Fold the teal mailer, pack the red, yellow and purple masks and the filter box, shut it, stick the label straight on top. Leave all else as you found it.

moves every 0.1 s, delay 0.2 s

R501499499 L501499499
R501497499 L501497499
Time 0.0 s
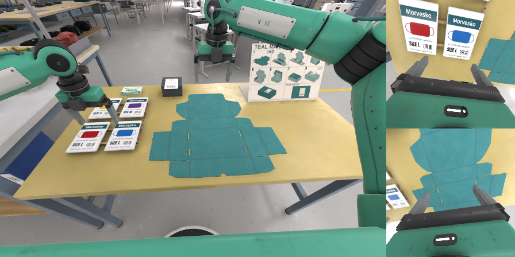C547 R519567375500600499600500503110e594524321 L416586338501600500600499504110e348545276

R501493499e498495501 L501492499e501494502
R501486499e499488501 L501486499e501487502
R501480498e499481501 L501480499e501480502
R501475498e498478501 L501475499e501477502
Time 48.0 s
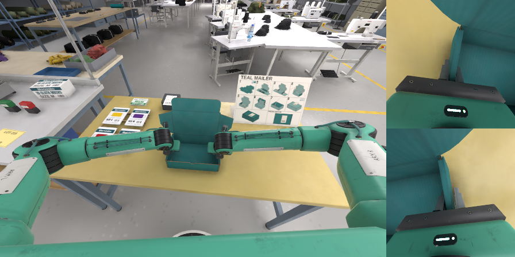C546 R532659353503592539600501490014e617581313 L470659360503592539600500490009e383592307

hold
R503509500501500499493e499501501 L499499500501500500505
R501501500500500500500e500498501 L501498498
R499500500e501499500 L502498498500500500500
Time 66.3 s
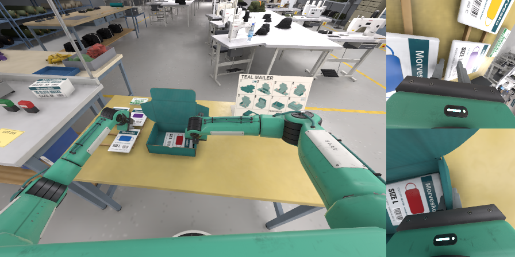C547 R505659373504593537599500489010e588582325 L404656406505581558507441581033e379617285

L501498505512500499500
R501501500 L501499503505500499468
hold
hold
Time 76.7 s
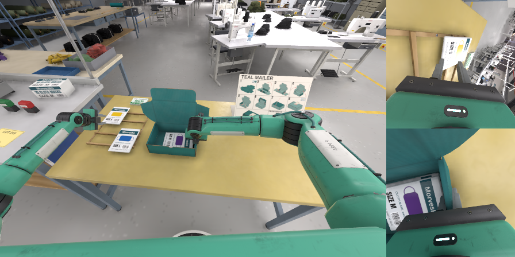C547 R505659373504593537599500489010e589582325 L364644405508567574506426566033e358601271

hold
hold
L502499500
hold
L503506502
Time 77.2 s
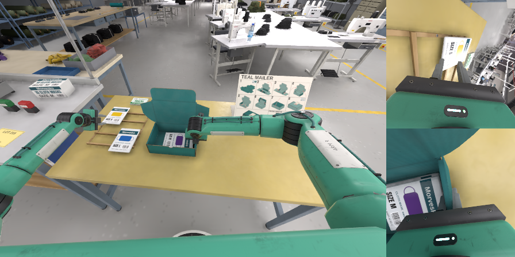C547 R505659373504593537599500489010e589582325 L364644405508567574507426566033e358602271

L505518506
L506526508500501500500
L504523507
L503516505
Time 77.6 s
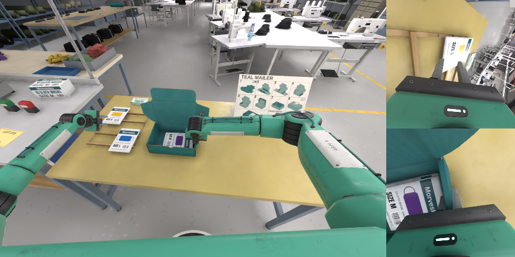C547 R505659374504593537599500489010e589582325 L365648406508567574507426567033e360603273

L502508506
L502503508
L502502510
L503502509500500500467
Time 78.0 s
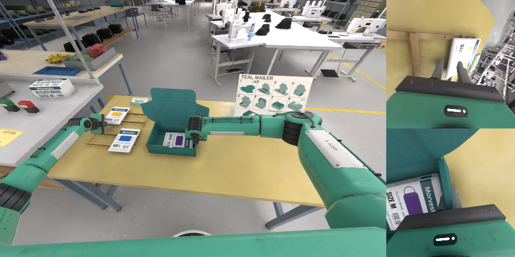C547 R505659374504593537599500489010e589582325 L366655409508567574507426566033e364607276

hold
hold
hold
L501498498
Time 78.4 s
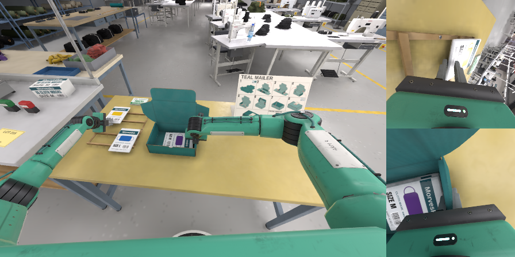C547 R505659374504593537599500489010e588582325 L367656413508567574507426567016e366607280

L500494499503500499500
L500488500506500499500
L500484501507500499500
L501482502508500499500
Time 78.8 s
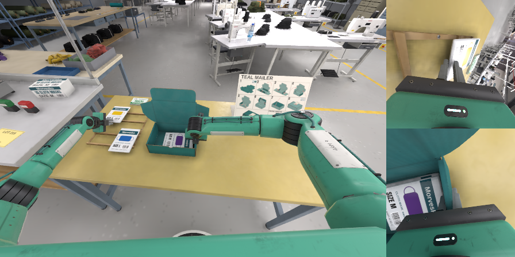C547 R505659374504593537599500489010e588582325 L367655413508565576507424565014e366607279

L501481504509500499500e497498497
L502480504510500499500
L502479505510500499500
L501478505510500499500
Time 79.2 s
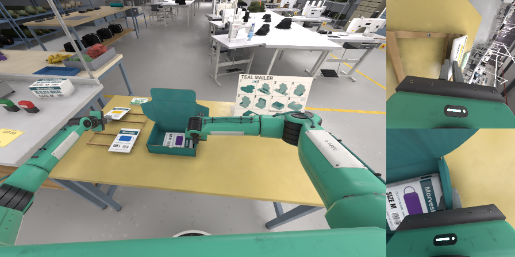C547 R505659374504593537599500489010e589582325 L367649414509555583506417555010e364607276

L501470503507500499500
L501464500
L501473499
L502489499
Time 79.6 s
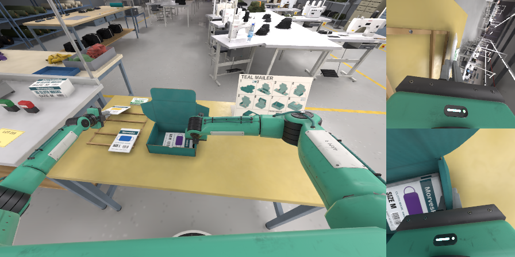C547 R505659373504593537599500489010e589582325 L367641416510545589505411544008e363607274

L502498499
hold
hold
hold
hold
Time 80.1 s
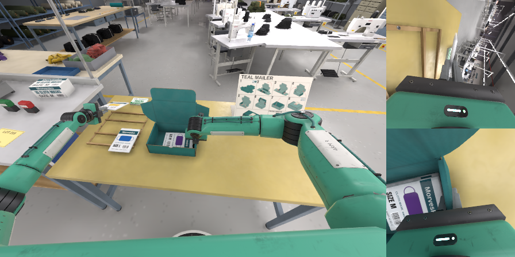C547 R505659373504593537599500489010e589582325 L367633416510544589505410543008e361605273

L502498499
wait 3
L494482493500502500500
L487465487500506500500
L483452481500509501500
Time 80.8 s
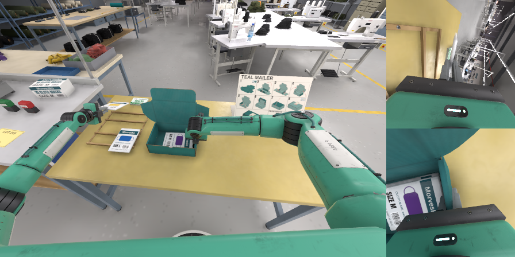C547 R505659373504593537599500489010e589582325 L367633416510544589505410543008e361605273

L488452477500511500500
L500460469500514500500
L514471461500518500500
L528485458500520501500
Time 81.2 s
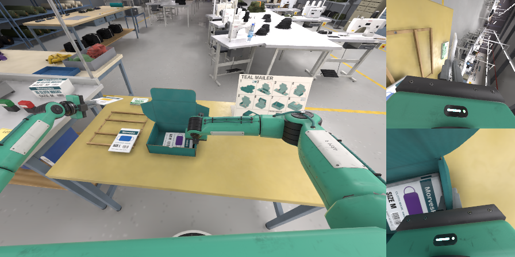C547 R505659374504593537599500489010e589582325 L361614408522544587510410543008e354597268

L536495457500520500500
L541501456500521500500e492498476
L541502455500521500500
L541503456500521500500
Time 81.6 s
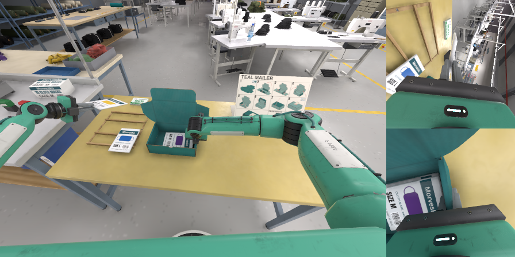C547 R505659374504593537599500489010e589582325 L373609391544545578522411539008e348594257

L541503456500520500500
L541503457500520500500
L542503459499521500500
L543503467499521500500
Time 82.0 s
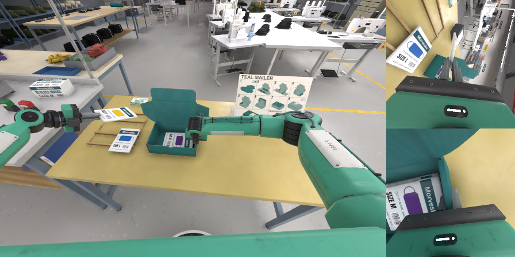C547 R505659374504593537599500489010e589582325 L389610373564545562533411531008e345592247

L544502478500520501500
L546502492500520501500
L547501503500520502500
L548500513499520502500
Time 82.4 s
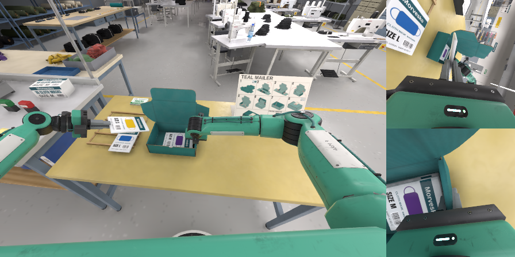C547 R505659374504593537599500489010e589582325 L407612361579546540541411520008e345595247

L548500518499520502500
L549500521500520502500
L548502521500519502500e538505559
L547509521500517504500
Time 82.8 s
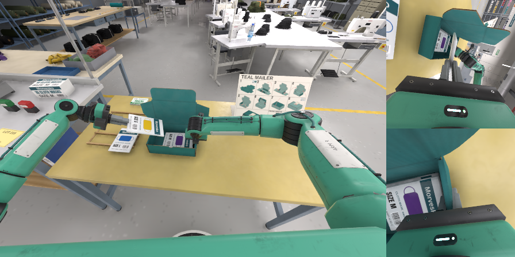C547 R505659374504593537599500489010e589582325 L426612367586548515547412508008e356603267

L544518520500514505500
L542528513500509504500
L539534505500503503500
L533532499501500502500
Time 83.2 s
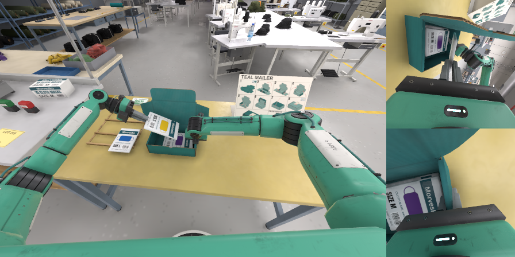C547 R505659373504593537599500489010e588582325 L445618376585552494552415497008e372605288

L528525497501500501507
L522515497
L518508498
L514506498
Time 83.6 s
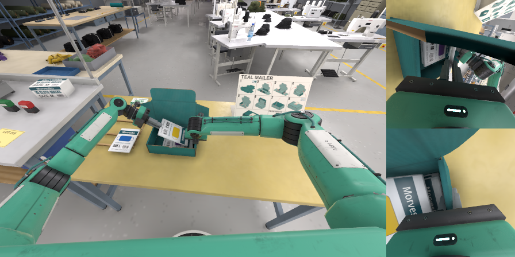C547 R505659373504593537599500489010e588582325 L459631376583555493554416495008e381611292

L512507498500499500510
L506508498500499505500
L500509499501500511508
L497510500501500516500
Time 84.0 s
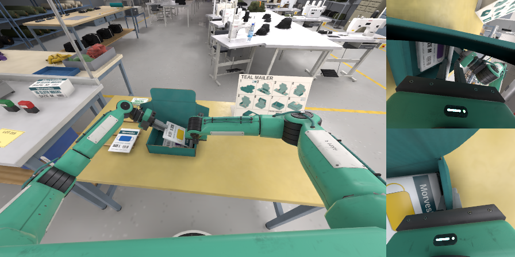C547 R505659373504593537599500489010e588582325 L464634375583555494555417496019e384613292

L496514499501500519508e498485511
L496515499502500519500e500485512
L496516500502500519508
L498516499501500519500
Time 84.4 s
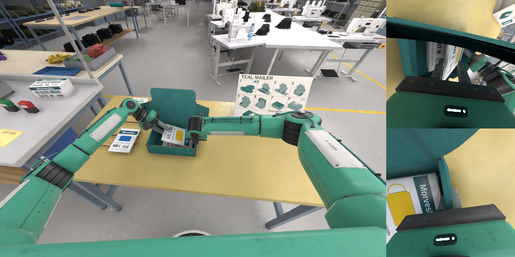C547 R505659373504593537599500489010e588582325 L463640375568573495573432494035e383609295

L499515500501500520508
L499515499502500520500
L499514499502500519500
L498513499501500517500
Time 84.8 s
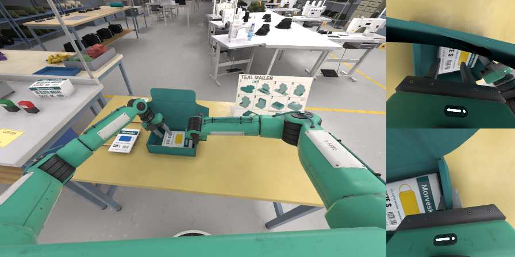C547 R505659373504593537599500489010e588582325 L461647375545589496589455493050e385605299

L497509500501500515500
L492498500501500512500
L490488500501500509500
L492489500
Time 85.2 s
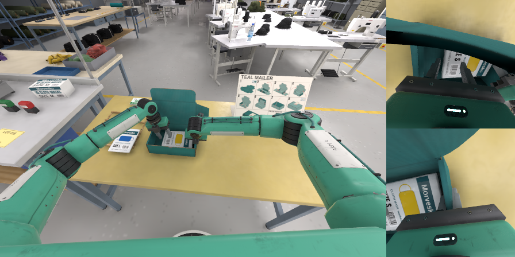C547 R505659373504593537599500489010e588582325 L460652375523597498597477493050e388602304

hold
hold
hold
L501499499
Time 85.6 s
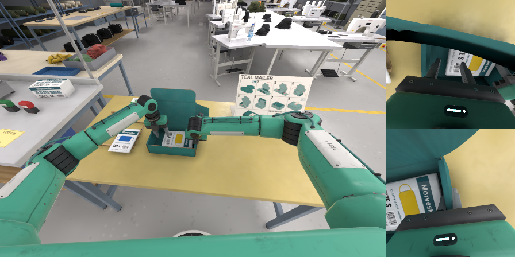C547 R505659373504593537599500489010e588582325 L457649376518598499598482492050e388599305

hold
R501500500502500500523 L500489496
R501498500 L499472492
R501488498502500500518 L491458488500497501503e485483499
R501474495e503486503 L479454484499491501500
R500458492501500500504e505478504 L461463483498483501507
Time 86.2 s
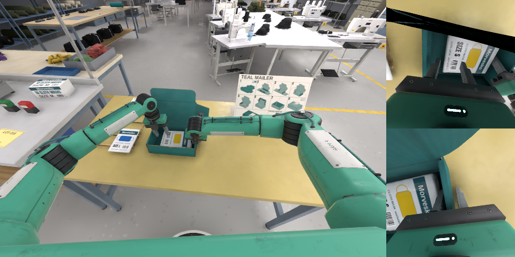C547 R505659373504593537599500489033e588582325 L457644374518598499598482492050e386598305

R499449490e508474503 L446479484498475500500
R508450491500500500503e514475500 L436493486497471501505
R524458496e527479494 L433498487497469501500
R542477501e537486488 L434498487497469501505
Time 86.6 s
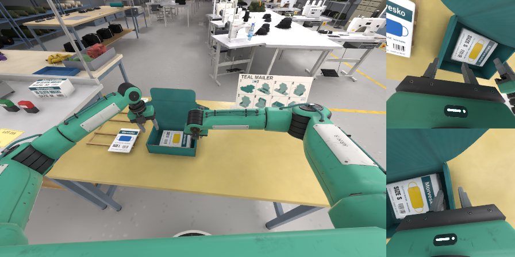C547 R505644371504592538599500489039e591574326 L442629368517599501597483515058e373591298

R553496506e544494482 L434497487497469501500
R558509508e543500479 L434498487497470501505
R557513509e541502477 L434498488497470502500
R552512507 L434498487497469502505
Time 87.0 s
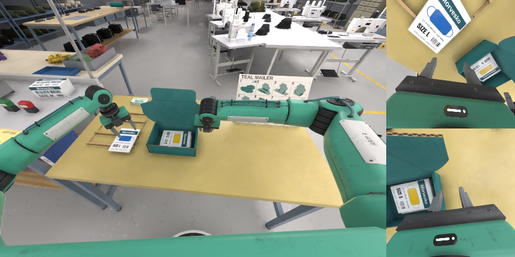C547 R520633371504592538599501489042e605567321 L414628363515599504581486557068e358588283

R545510506 L434497487497469501500
R532507504 L434497487497470501505
R516503502 L434498487497470501500
L434498487497470502506
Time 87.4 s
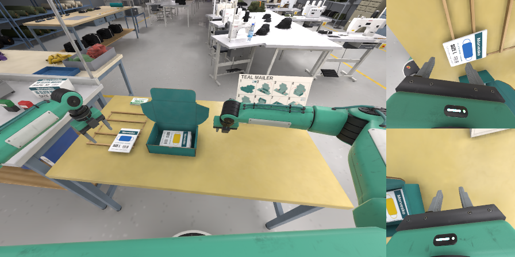C547 R541638374504592538599501489042e621568312 L386628359511599506549490587078e348583269

L433498487497469502500e491487482
L434497487497469502505e493488486
L434497487498469502500e495491490
L435497487498470501505e497494494
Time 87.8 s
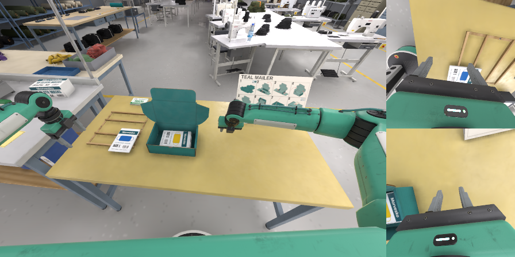C547 R545639375504592538599500489042e623569310 L358627354507600505506494600089e343577259

L435497487497470501500e499495498
L435497487497470502505
L436497487497470502500
L441497488498472502504
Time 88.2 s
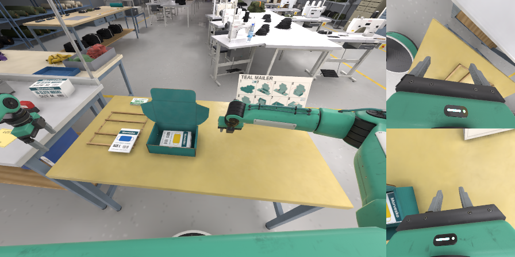C547 R545639375504592538599500489042e623569310 L329626349504600503462498593099e341574255

L448498490498476502500
L463498493498483502500
L483498496499492501500
L497498499500498501500
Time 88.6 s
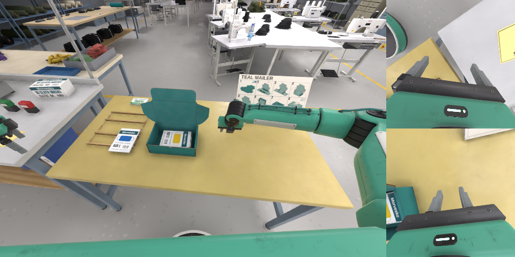C547 R545639375504592538599500489042e623569310 L304626344501600501429500570108e342574259

hold
L502498499
hold
hold
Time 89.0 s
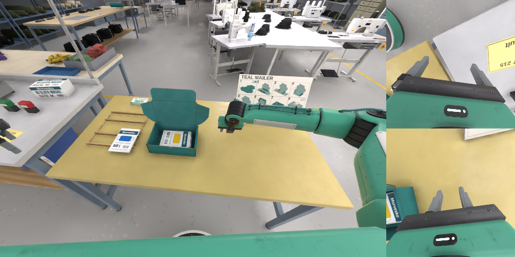C547 R545639375504592538599500489042e623569310 L299626343501600500424500564108e343574261

R501500499
R502500499
hold
hold
hold
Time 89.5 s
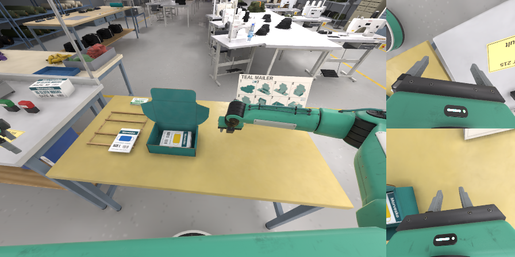C547 R545639375504592538599500489042e623569310 L299626343500600500424500565108e343574260

B500502498
B498506491
B497513481
B495521471
B494529462
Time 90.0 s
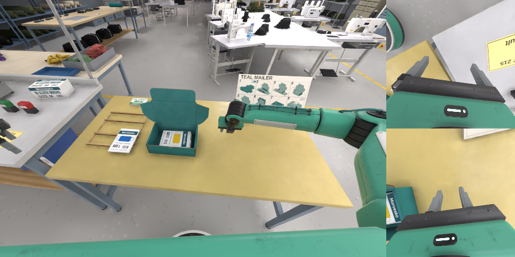C547 R545640375504592538599500489042e623569310 L299626343500600500424500565108e342574260

B492535453
B492541444
B491546437
B490550431
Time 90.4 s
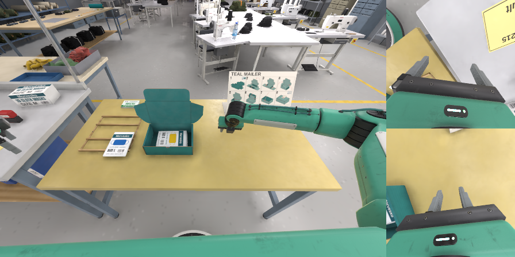C547 R545639375504592538599500489042e623569310 L299626343500600500424500565108e343574260

B490555425
B490558421
B489560418
B489561416
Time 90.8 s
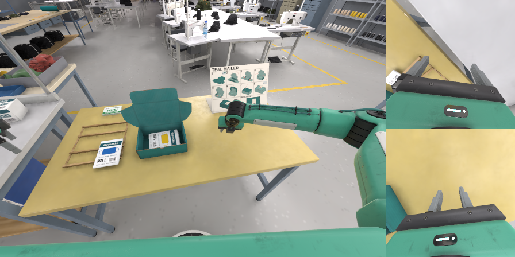C547 R546640375504592538599500489042e623569306 L299626343500600500424500565108e341574264

B489561416
B489561418
B489559419
B490557423
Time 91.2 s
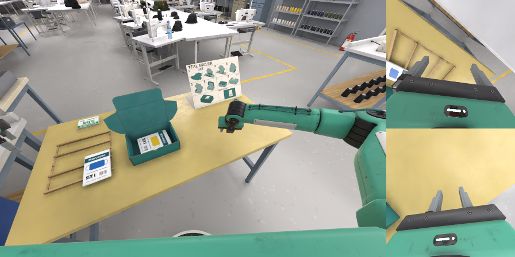C547 R546639375504592538599500489042e623569310 L299626343500600500424500565108e343574261

B490553427
B491548434
B492543440
B492538448
